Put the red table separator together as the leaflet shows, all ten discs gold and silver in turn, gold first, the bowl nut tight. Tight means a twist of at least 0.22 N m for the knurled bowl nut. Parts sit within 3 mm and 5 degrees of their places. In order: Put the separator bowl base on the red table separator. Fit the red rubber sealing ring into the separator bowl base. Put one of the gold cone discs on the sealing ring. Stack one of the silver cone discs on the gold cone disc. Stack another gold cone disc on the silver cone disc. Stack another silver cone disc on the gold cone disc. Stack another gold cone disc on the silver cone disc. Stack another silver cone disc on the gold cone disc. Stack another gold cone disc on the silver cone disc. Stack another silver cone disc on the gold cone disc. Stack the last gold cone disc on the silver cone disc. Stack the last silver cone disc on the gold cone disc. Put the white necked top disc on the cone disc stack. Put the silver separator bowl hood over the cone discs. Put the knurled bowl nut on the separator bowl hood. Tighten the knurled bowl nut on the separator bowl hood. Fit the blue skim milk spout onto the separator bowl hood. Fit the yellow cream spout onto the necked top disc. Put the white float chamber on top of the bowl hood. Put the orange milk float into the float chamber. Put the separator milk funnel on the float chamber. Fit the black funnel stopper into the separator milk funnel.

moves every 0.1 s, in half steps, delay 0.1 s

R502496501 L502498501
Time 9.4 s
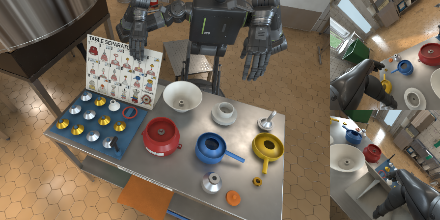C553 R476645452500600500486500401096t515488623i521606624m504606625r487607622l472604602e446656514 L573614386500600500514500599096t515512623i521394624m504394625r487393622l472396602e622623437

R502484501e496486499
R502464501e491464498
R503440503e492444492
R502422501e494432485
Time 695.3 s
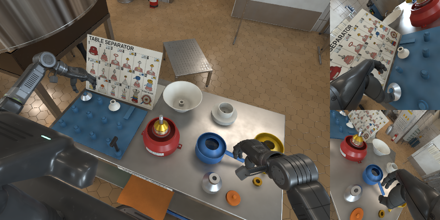C553 R565655312500600501488499599026t515526624i524567625m507567625r490541566l479540559e582611212 L401679421500600500407500463069t515496625i524411626m506411626r490460566l478461559e355643343

L484538509
hold
L500502500
hold
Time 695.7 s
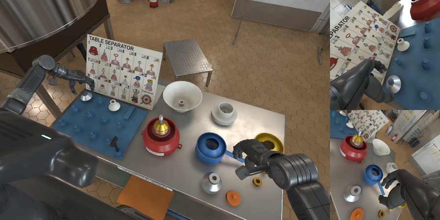C553 R565655313500600501488500599026t515526624i524567625m507567625r490541566l479540559e582611212 L396687425500600500407500463069t515496625i524411626m506411626r490460566l478461559e357644344

hold
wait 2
L504496498
hold
hold
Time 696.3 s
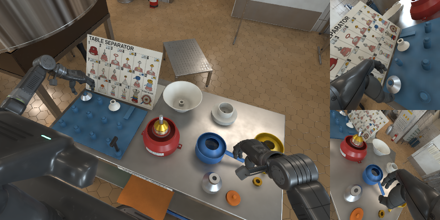C553 R565655313500600501488500599026t515526624i524567625m507567625r490541566l479540559e582611212 L396687425499600500407500463069t515496625i524411626m506411626r490460566l478461559e357644344

hold
L499512498
L497526499497498499500
L497536499
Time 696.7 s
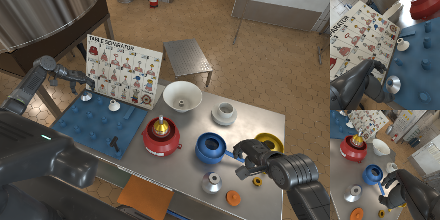C553 R565655312500600501488499599026t515526624i524567625m507567625r490541566l479540559e582611212 L396689424499600500407500462069t515496625i524411626m506411626r490460566l478461559e357644344

L497536499
L497532499
L499524498
L499514498
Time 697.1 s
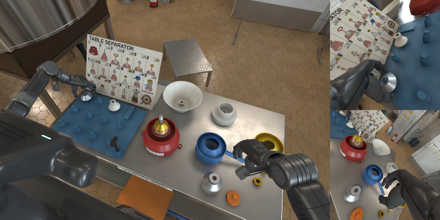C553 R565655313500600500488500599026t515526624i524567625m507567625r490541566l479540559e582611212 L396696425500600499408500462069t515496625i524411626m506411626r490460566l478461559e359647343

hold
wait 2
L500496500t500497500i500503500m500505500
L501496502
Lt500496500i500503500m500505500
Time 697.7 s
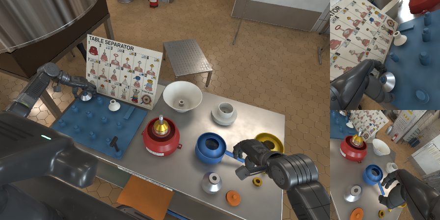C553 R565655313500600501488500599026t515526624i524567625m507567625r490541566l479540559e582611212 L396697424500600499408500462068t515495625i524412626m506412626r490460566l478461559e359648343

Lt500497500i500504500m500504500
Lt500497500
Lt500497500i500503500
Lt500500499i500500499
Lt500498500m500502500r500500499l501500499
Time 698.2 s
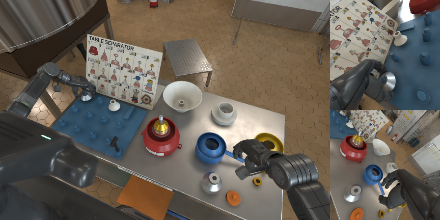C553 R565655313500600501488500599026t515526624i524567625m507567625r490541566l479540559e582611212 L396697425500600499408500462057t515490625i524417626m506418626r490460566l478461559e360648343

L500494500t500497500i500501500m500503499r500500498l501500498
L500472500m500503499r500500497
L505448496l500500498
L527436482i500501500m500503500
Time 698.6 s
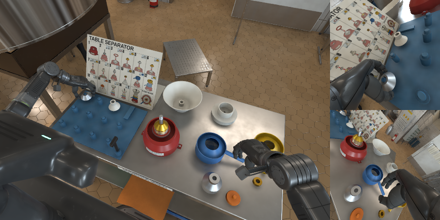C553 R565655313500600500488500599026t515526624i524567625m507567625r490541566l479540559e582611212 L396695425500600499408500462056t515490624i524418625m506419625r491460564l479461558e359647344

L555440466
L574450453e479494487
L584458447e485496491
L589460445
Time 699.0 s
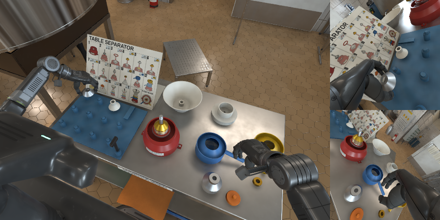C553 R565655312500600500488500599026t515526624i524567625m507567625r490541566l479540559e582611212 L406683419500600500408499462056t515490624i524418625m506420626r491460563l479461557e355645342

L591462444
L589462445
L589462445
L590460446
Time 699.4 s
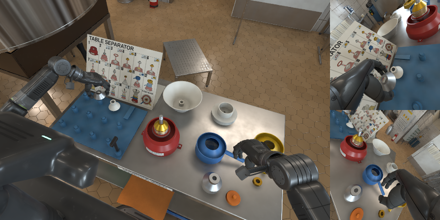C553 R565655312500600500488500599026t515526624i524567625m507567625r490541566l479540559e582611212 L425675407499600500408499462056t515490624i524418625m506420626r491460563l479461557e355645342

L588460447
L588462445
L589460445
L589460445499502498500
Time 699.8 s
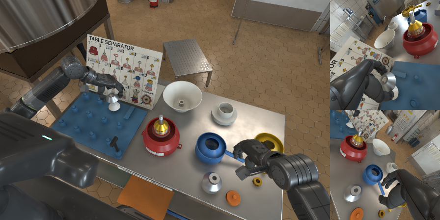C553 R565655312500600501488500599026t515526624i524567625m507567625r490541566l479540559e582611212 L441668397500600500408499462056t515490624i524418625m506420626r491460563l479461557e363647346

L588462447
L586462446
L586462446
L588460445
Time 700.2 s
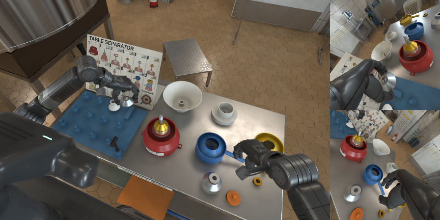C553 R565655312500600500488500599026t515526624i524567625m507567625r490541566l479540559e582611212 L463659384500600499407500462056t515490624i524418625m506420626r491460563l479461557e376647352

L588460445
L588462445
L586468446
L584482447
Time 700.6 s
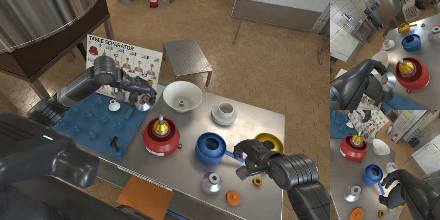C553 R565655312500600500488500599026t515526624i524567625m507567625r490541566l479540559e582611212 L480652373500600499407500462056t515490624i524418625m506420626r491460563l479461557e394645358

L577502452
L549526468
L520538485
L500528496
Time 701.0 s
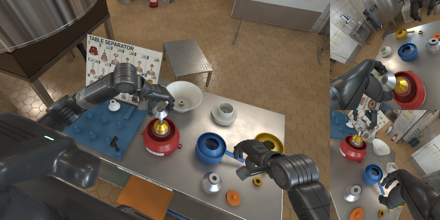C553 R565655312500600501488499599026t515526624i524567625m507567625r490541566l479540559e582611212 L498651362500600499407500462056t515490624i524418625m506420626r491460563l479461557e409645358

hold
hold
hold
hold
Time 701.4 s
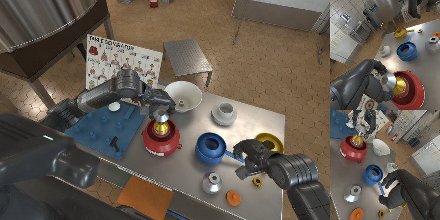C553 R565655313500600501488499599026t515526624i524567625m507567625r490541566l479540559e582611212 L498655362500600499407500462056t515490624i524418625m506420626r491460563l479461557e408647357

hold
L496498500
L494498501
hold
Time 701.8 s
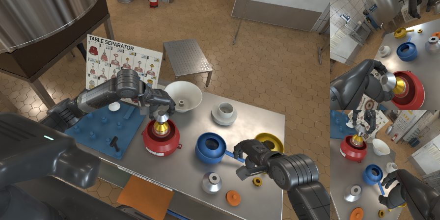C553 R565655312500600501488499599026t515526624i524567625m507567625r490541566l479540559e582611212 L498655362500600499407500462056t515490624i524418625m506420626r491460563l479461557e408647357

hold
hold
L497502499497498499500
L497506499495498498500
L497508499494500496500
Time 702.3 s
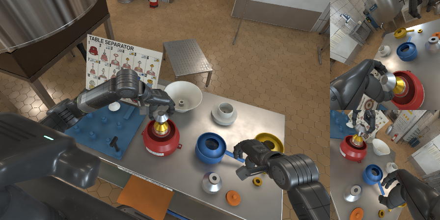C553 R565655312500600501488499599026t515526624i524567625m507567625r490541566l479540559e582611212 L498656362501600498408500462056t515490624i524418625m506420626r491460563l479461557e408647357

L497506497
L497504497497500499500
L499504498
L500506500
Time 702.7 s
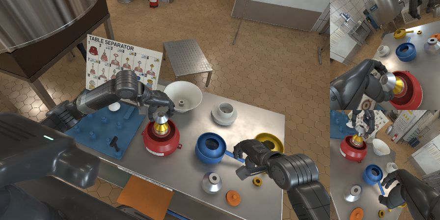C553 R565655312500600501488499599026t515526624i524567625m507567625r490541566l479540559e582611212 L498657362502600495408500462056t515490624i524418625m506420626r491460563l479461557e407649356

L497510499
L496514500
L497518499
L497530499
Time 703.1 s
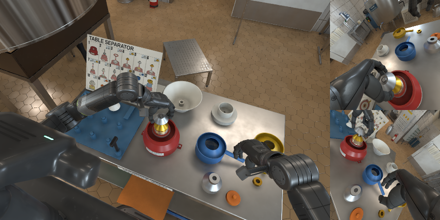C553 R565655312500600501488499599026t515526624i524567625m507567625r490541566l479540559e582611212 L498660361502600495408500462056t515490624i524418625m506420626r491460563l479461557e406650356

L498542501
L498542501
L497530499
L497516499
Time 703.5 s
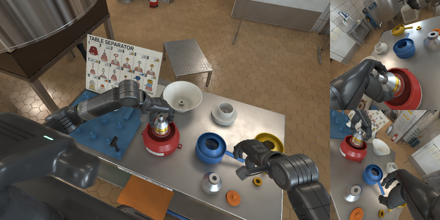C553 R565655312500600501488499599026t515526624i524567625m507567625r490541566l479540559e582611212 L498668362502600495408500462056t515490624i524418625m506420626r491460563l479461557e404654353

hold
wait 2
Lt500498500m500501500
Lt501500500m500501500
Lt500501500i500499500m500499500
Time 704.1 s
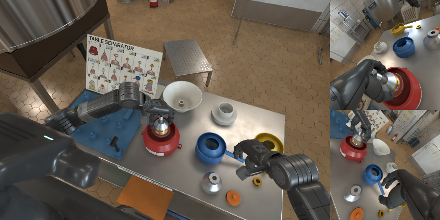C553 R565655312500600501488499599026t515526624i524567625m507567625r490541566l479540559e582611212 L498670362502600495408500462056t515490624i524418625m506420626r491460563l479461557e403655353

Lt500502500i500498500m500498500
Lt500502500i500497500m500497500
Lt500504500i500495500m500495500
Li500495500m500493500r500500502l500500502
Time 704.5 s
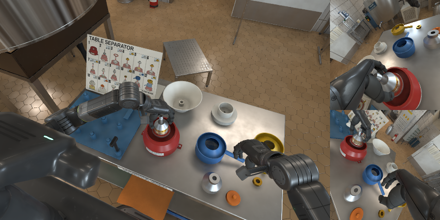C553 R565655312500600501488499599026t515526624i524567625m507567625r490541566l479540559e582611212 L498670362502600495408500462061t516492625i524416625m506417626r491460563l479461557e403655353

hold
Lt499501500i500498500
Lr499500501l500500501
L497486499
L497466499r500500501
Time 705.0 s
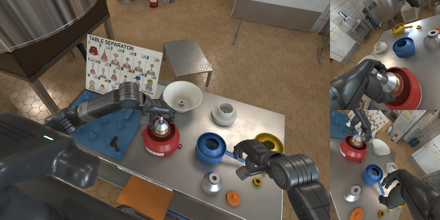C553 R565655312500600501488499599026t515526624i524567625m507567625r490541566l479540559e582611212 L498670362502600495408500462069t515495625i524411625m506411626r490460565l479461559e403655353

L497442499
L497426499
L498426501
L498442501
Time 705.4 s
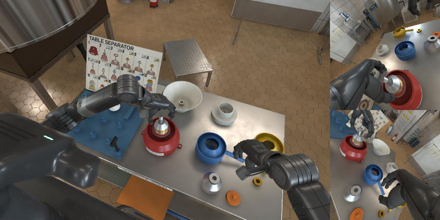C553 R565655312500600501488499599026t515526624i524567625m507567625r490541566l479540559e582611212 L498659361502600495408500462069t515495625i524411625m506411626r490460566l478461559e406650356

L497464499
L497482499
hold
hold
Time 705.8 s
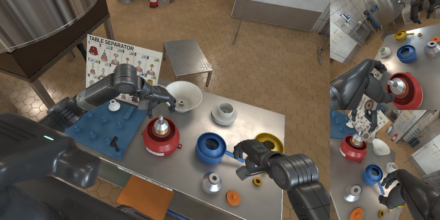C553 R565655312500600501488499599026t515526624i524567625m507567625r490541566l479540559e582611212 L498651361502600495408500462069t515495625i524411625m506411626r490460566l478461559e409646358

hold
L477492516t500495500i500505500m500505500
L453488533t500489500i500511500m500511500
L430504549502500499500t500489500i500511500m500512500
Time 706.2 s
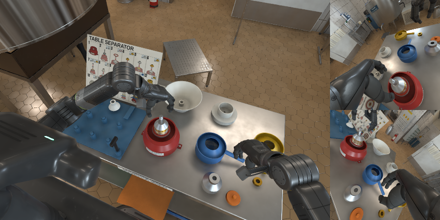C553 R565655312500600501488499599026t515526624i524567625m507567625r490541566l479540559e582611212 L495650364502600495408500462064t515493625i524414625m506414626r490460566l478461559e407645358

L419528556t500498500i500501500m500501499
L415542560503500501500t500498500i500501500m500501500r500500498l500500499
L417544561t500498500i500502500m500502500r499500500l500500501
L417542561t500498500i500502500m500502500l501500500
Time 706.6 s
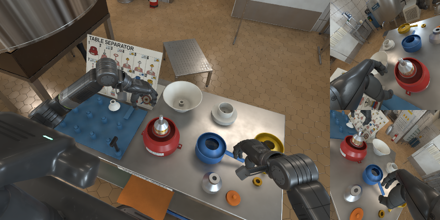C553 R565655313500600501488499599026t515526624i524567625m507567625r490541566l479540559e582611212 L479656376502600497408500462050t515486625i524421626m506420625r490460565l478461559e392648356

L417544559503500501500t500498500i500503500m500503500r500500499l501500499e425502477
L417544559i500501500m500501500r501500500l501500500
L415544560503500501500t500497500i500502500m500502500r500500499l500500499
L416544562t500499500i500500499m501500500r500500501l500500501
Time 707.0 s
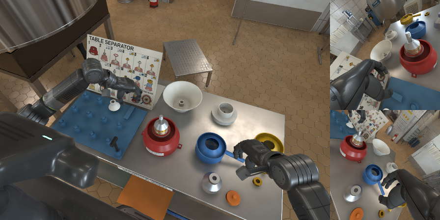C553 R565655312500600501488499599026t515526624i524567625m507567625r490541566l479540559e582611212 L461666389501600498407500462045t515483625i524424626m506424625r490460565l479461559e376649352

L417544561503500501500i500500499
L417544561i500499500
L421540555503500501500
L440530543m499500500
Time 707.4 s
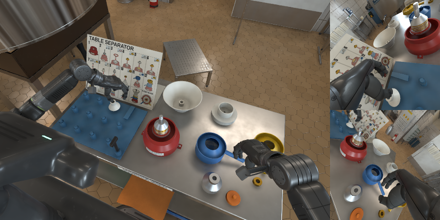C553 R565655312500600501488499599026t515526624i524567625m507567625r490541566l479540559e582611212 L444676402501600499407500462044t515483625i524423625m507424625r490460566l479461559e366649347

L460520528
L480510515
hold
L499498498501500502500
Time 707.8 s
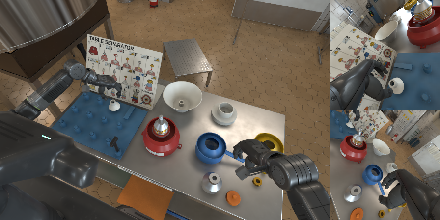C553 R565655313500600501488499599026t515526624i524567625m507567625r490541566l479540559e582611212 L437680408500600500407500462044t515483625i524423625m506424625r490460566l479461559e363649345

hold
L500500500
L500510500
L499524498
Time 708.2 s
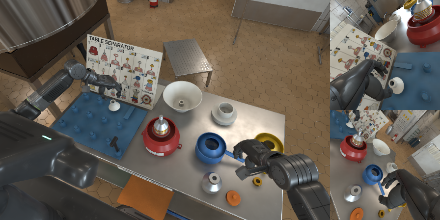C553 R565655312500600501488499599026t515526624i524567625m507567625r490541566l479540559e582611212 L437680408500600500407500462044t515483625i524423625m506424625r490460566l479461559e363649345

L499534498
L499534498
L499530498
L499524498
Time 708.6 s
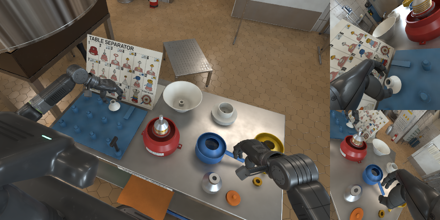C553 R565655313500600501488500599026t515526624i524567625m507567625r490541566l479540559e582611212 L437686408500600500407500462044t515483625i524423625m506424625r490460566l479461559e363651344

L499514498
hold
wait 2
Lt500494500i500505500m500506500
Lt500488500i500511500m500511500
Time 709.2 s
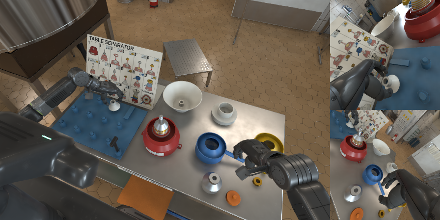C553 R565655312500600501488499599026t515526624i524567625m507567625r490541566l479540559e582611212 L437689407500600500407500462044t515483625i524423625m506424625r490460566l479461559e363652343

Lt500488500i500512500m500512500
Lt500490500i500511500
Lt500497499i499500500m500501499r500500499l500500499
Lt501496498i499498499m500500498r500500497l500500498
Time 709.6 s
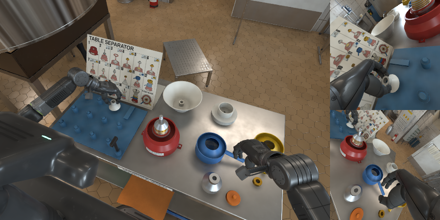C553 R565655312500600501488499599026t515526624i524567625m507567625r490541566l479540559e582611212 L437689407500600500407500462022t515473625i524436626m506435626r490460566l479461559e363652343

Lt501491498i499503499m500505499l501500497
Lr500500497
Lr500500497l501499498
Lt500492498l500499498
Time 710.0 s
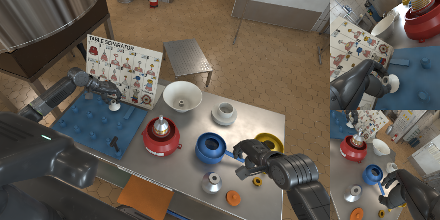C553 R565655312500600501488499599026t515526624i524567625m507567625r490541566l479540559e582611212 L437689407500600500407500462021t515472625i523435625m506436626r490460563l479461557e363652343

Lr500499498
Ll500499498
hold
L502500499r499499499
hold
L502500499
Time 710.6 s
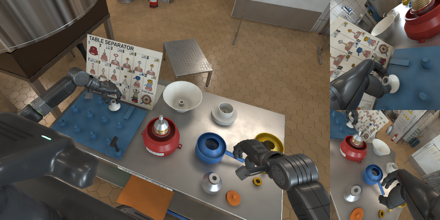C553 R565655312500600501488499599026t515526624i524567625m507567625r490541566l479540559e582611212 L437689407500600500407500462021t515473625i523436625m506437626r490459559l479459553e363652343

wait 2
L502476499
L505454496
L523436484
L542434467
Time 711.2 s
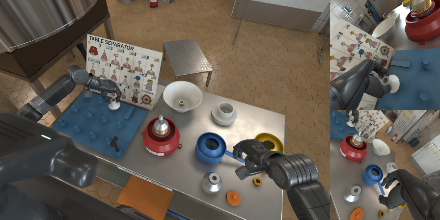C553 R565655313500600500488500599026t515526624i524567625m507567625r490541566l479540559e582611212 L437685407500600500407500462021t515472625i523436625m506436626r490459559l479459553e364651344

L561436454
L568442450
L572446445
L571446446
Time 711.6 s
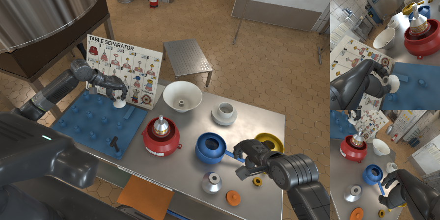C553 R565655312500600501488500599026t515526624i524567625m507567625r490541566l479540559e582611212 L449672399500600500407500462021t515472625i523436625m506436626r490459559l479459553e368649348

L571446446
L571446446
L571446446
L570446444
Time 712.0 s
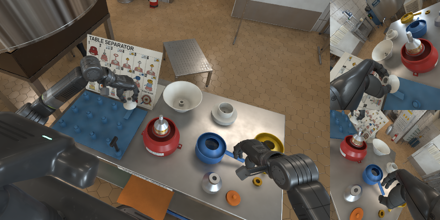C553 R565655312500600500488500599026t515526624i524567625m507567625r490541566l479540559e582611212 L464661387500600500407500462021t515472625i523436625m506436626r490459559l479459553e378647353

L570446444
L571446446
L571448446
L572454443
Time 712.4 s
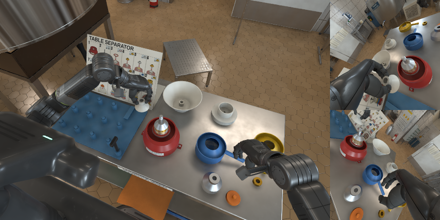C553 R565655312500600500488500599026t515526624i524567625m507567625r490541566l479540559e582611212 L478651377500600500407500462021t515472625i523436625m506436626r490459559l479459553e393644358

L573474443
L571494446
L547518463
L520530481
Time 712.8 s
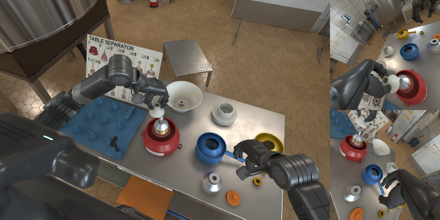C553 R565655312500600501488500599026t515526624i524567625m507567625r490541566l479540559e582611212 L494644365499600500407499462021t515472625i523436625m506436626r490459559l479459553e409640360

L504524494
hold
L497500499
hold
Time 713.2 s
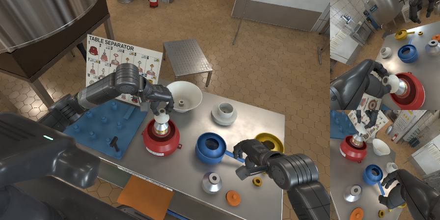C553 R565655313500600500488500599026t515526624i524567625m507567625r490541566l479540559e582611212 L499649361500600500407500462021t515472625i523436625m506436626r490459559l479459553e411643358

hold
hold
L496498500
L494496501
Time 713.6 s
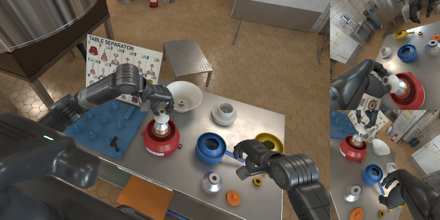C553 R565655312500600501488499599026t515526624i524567625m507567625r490541566l479540559e582611212 L499649361500600500407500462021t515472625i523436625m506436626r490459559l479459553e411643358

hold
hold
hold
L496500500503500497500
L493502499505500496500
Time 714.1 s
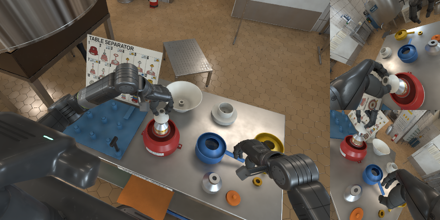C553 R565655312500600501488499599026t515526624i524567625m507567625r490541566l479540559e582611212 L498649361500600500407500462021t515472625i523436625m506436626r490459559l479459553e410643359

L493502499505500496500
L494500501503500497500
L496502500501500497500
L497502499
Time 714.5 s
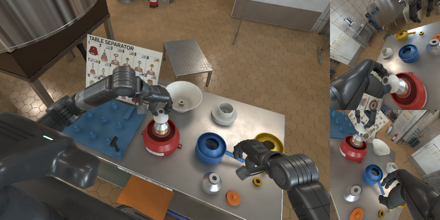C553 R565655312500600501488499599026t515526624i524567625m507567625r490541566l479540559e582611212 L498649361502600503407503462021t515472625i523436625m506436626r490459559l479459553e408644358

L497506499
L497510499
L497514499
L497518499
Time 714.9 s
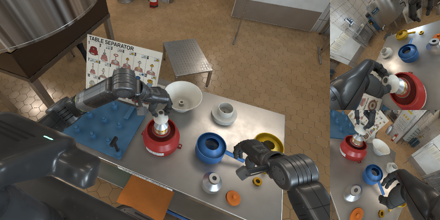C553 R565655312500600501488499599026t515526624i524567625m507567625r490541566l479540559e582611212 L498651361503600503407504462021t515472625i523436625m506436626r490459559l479459553e408645358

L497532499
L498542501
L498540501
L497530499
